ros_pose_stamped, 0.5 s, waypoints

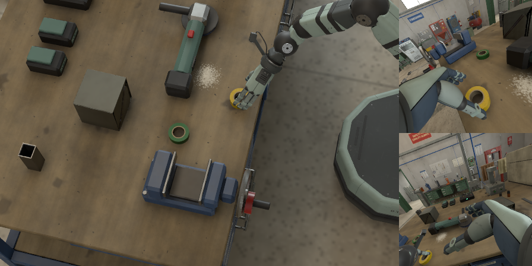R 492 -48 273, 43 82 -38, 89 -46 1, 81, tips 13 -10 103, 18 89 104, 3 90 105, -11 90 102. L 604 258 58, 45 1 -89, -13 -99 -7, 81, tips 12 8 104, 18 -87 105, 3 -87 105, -10 -87 102. Camera 409 1191 1791, 15 -40 -90, -97 -25 -5
right_pose: {position: {x: 0.4918, y: -0.0477, z: 0.2727}, orientation: {x: -0.707, y: -0.435, z: -0.480, w: 0.285}}
right_gripper: {position: 0.0806}
right_thumb: {thumb_x: 0.0125, thumb_y: -0.0103, thumb_z: 0.1033}
right_index: {index_x: 0.0178, index_y: 0.0890, index_z: 0.1043}
right_middle: {middle_x: 0.0033, middle_y: 0.0896, middle_z: 0.1053}
right_ring: {ring_x: -0.0106, ring_y: 0.0899, ring_z: 0.1022}
left_pose: {position: {x: 0.6044, y: 0.2578, z: 0.0581}, orientation: {x: -0.971, y: 0.070, z: -0.229, w: 0.021}}
left_gripper: {position: 0.0806}
left_thumb: {thumb_x: 0.0125, thumb_y: 0.0077, thumb_z: 0.1041}
left_index: {index_x: 0.0177, index_y: -0.0866, index_z: 0.1051}
left_middle: {middle_x: 0.0032, middle_y: -0.0868, middle_z: 0.1053}
left_ring: {ring_x: -0.0104, ring_y: -0.0871, ring_z: 0.1022}

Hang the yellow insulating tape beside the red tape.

right_pose: {position: {x: 0.4921, y: -0.0476, z: 0.2726}, orientation: {x: -0.707, y: -0.435, z: -0.480, w: 0.285}}
left_pose: {position: {x: 0.6100, y: 0.2602, z: 0.0185}, orientation: {x: -0.970, y: 0.074, z: -0.229, w: 0.020}}
left_gripper: {position: 0.0663}
left_thumb: {thumb_x: 0.0127, thumb_y: -0.0044, thumb_z: 0.1068}
left_index: {index_x: 0.0177, index_y: -0.0790, index_z: 0.1066}
left_middle: {middle_x: 0.0032, middle_y: -0.0832, middle_z: 0.1053}
left_ring: {ring_x: -0.0104, ring_y: -0.0839, ring_z: 0.1022}
